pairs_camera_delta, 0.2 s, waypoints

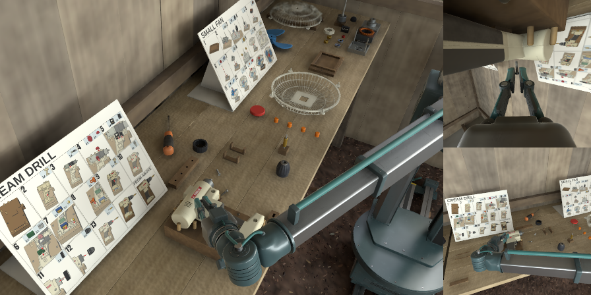R -46 138 1029, -39 -40 83, -92 23 -32, 8. Base. Camera 920, 5 -74 -67

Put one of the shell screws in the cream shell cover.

position x=+0 y=+3 z=+3 rotation rx=-0.4 ry=+0.0 rz=-0.1 grip=-8 | base forward=+0 left=+0 turn_left=+0.0
